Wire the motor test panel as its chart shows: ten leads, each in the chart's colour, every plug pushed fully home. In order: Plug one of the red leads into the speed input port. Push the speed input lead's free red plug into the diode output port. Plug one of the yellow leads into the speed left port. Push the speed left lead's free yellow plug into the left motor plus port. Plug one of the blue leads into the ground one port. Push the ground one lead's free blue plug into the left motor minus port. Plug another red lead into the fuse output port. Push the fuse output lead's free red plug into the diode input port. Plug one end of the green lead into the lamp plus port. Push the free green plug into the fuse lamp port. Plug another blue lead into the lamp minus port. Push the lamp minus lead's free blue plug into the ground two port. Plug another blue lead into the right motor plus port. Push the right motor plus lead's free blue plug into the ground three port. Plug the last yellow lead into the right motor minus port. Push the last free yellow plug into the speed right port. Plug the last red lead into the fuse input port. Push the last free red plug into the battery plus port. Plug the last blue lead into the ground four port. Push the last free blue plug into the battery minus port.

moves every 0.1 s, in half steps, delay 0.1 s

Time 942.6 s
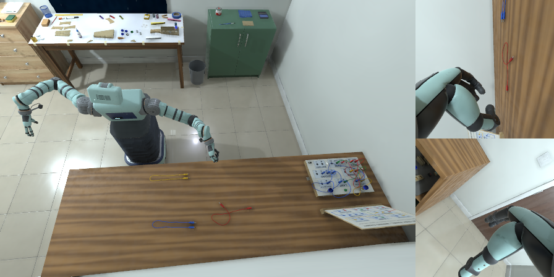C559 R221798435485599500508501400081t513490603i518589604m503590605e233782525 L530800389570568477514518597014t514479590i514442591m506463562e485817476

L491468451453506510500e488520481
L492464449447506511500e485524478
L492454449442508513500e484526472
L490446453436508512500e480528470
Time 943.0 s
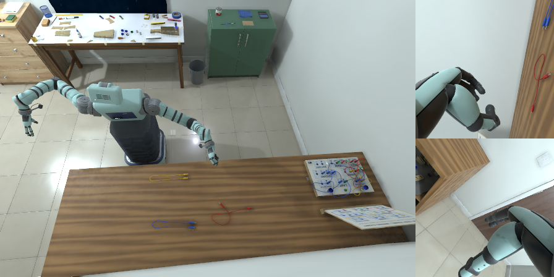C559 R221798436485599500508501400081t513490603i518589604m503590605e233782525 L528793377562560450515553583014t514479590i514442591m506463562e483821472

L492438458431506511500e478530466
L491430467428504509500e475528463
L491430479423504509500e472528461
L491428492420502507500e468526459
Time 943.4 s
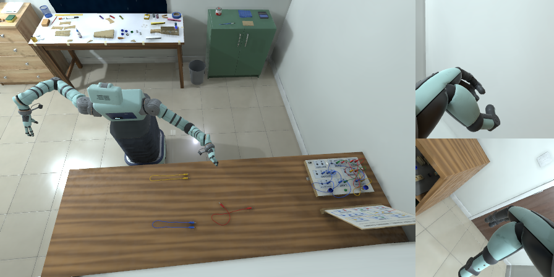C559 R221798435485599500508501400081t513490603i518589604m503590605e233782525 L526778367555532423511589544014t514479590i514442591m506463562e478826464

L493430508420496503500
L499434525423486497500
L516442548424470496500e462512446
L533456572422454504500e453506436
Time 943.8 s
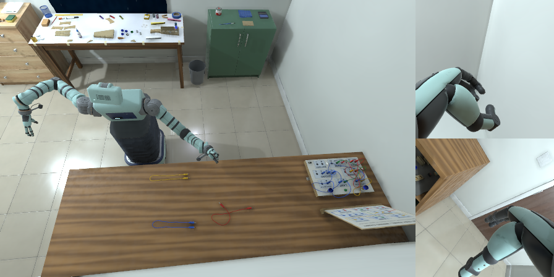C559 R221798435485599500508501400081t513490603i518589604m503590605e233782525 L526762370560485422509599488014t514479590i514442591m506463562e471831454

L540480587418446518500e439500421
L532514590418448531500
L514550577422450540500
L491580557429452547500
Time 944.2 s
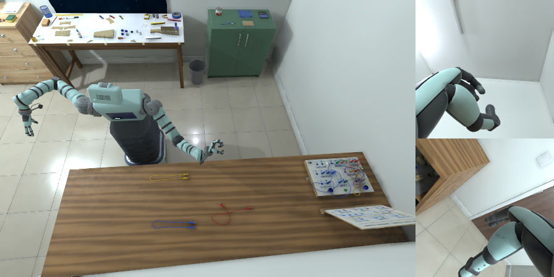C559 R221798435485599500508501400081t513490603i518589604m503590605e233782525 L535761390587463467509577437014t514479590i514442591m506463562e458832439

L467598534437456554500
L444606509442462557500
L424608488448468558500
L407604474456474557500e422450451
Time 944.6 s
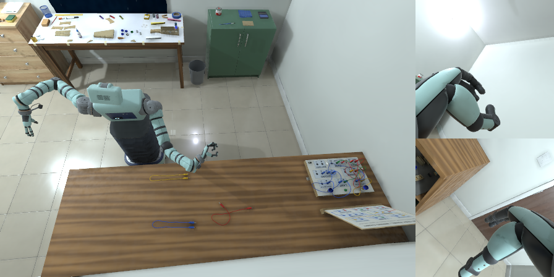C559 R221798435485599500508501400081t513490603i518589604m503590605e233782525 L526784396600495507508544411014t514479590i514442591m506463562e439826422

L393594462461480556500e428450461
L384582452465484556500e429448466
L381568450470490552500e435450472
L384556450474494545500e440452480
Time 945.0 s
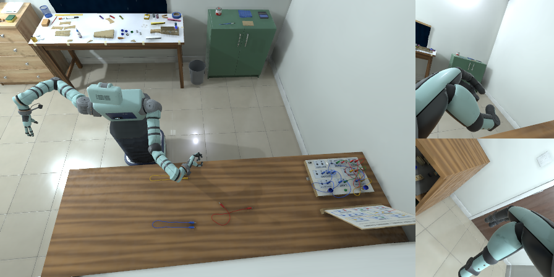C559 R220798435485599500508501400081t513490603i518589604m503590605e233782525 L501806387591538515507521402014t514479590i514442591m506463562e421817413

L390544455477496540500e448454486
L400534461480498535500e455462490
L413524466483500529500e465468494
L430516474486502524500e472474496
